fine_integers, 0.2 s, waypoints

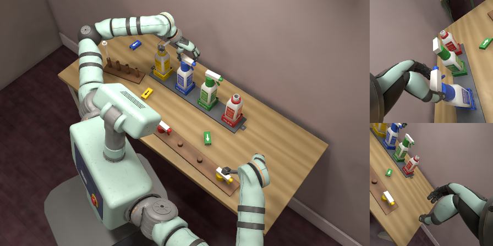R 429 -257 307, 0 0 -100, 87 50 0, 40, tips 12 13 105, 20 65 106, 6 66 105. L 534 322 220, 0 0 -100, -81 59 0, 47, tips 15 -10 105, 19 -70 105, 5 -68 105. Base. Camera -6 -550 1385, 27 44 -85, 86 -51 0
42908,-25721,30688,-15680,-27197,38,4038,1240,1262,10477,2048,6537,10553,574,6582,10550,53429,32212,21980,-14244,27989,26,4677,1542,-967,10480,1907,-6992,10529,521,-6817,10535,0,0,0

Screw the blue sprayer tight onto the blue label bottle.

42888,-25722,30695,-15680,-27196,52,4052,1251,1240,10477,2045,6543,10551,570,6588,10546,53228,32140,22019,-12019,29027,23,4476,1124,-1072,10378,2023,-6850,10531,517,-6736,10530,2,-12,-2
